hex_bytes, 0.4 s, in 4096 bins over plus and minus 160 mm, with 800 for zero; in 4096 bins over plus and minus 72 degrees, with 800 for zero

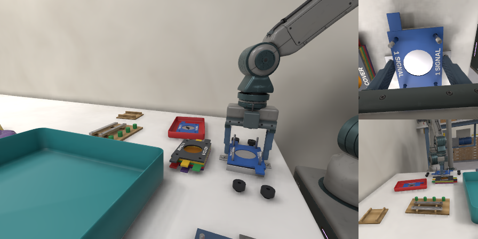R 178 200 405, 1 100 0, 95 -1 -32, 83. Base. Camera 231, 1 28 96, 100 -2 0

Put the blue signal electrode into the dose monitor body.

80080082E8088017FE497800800800
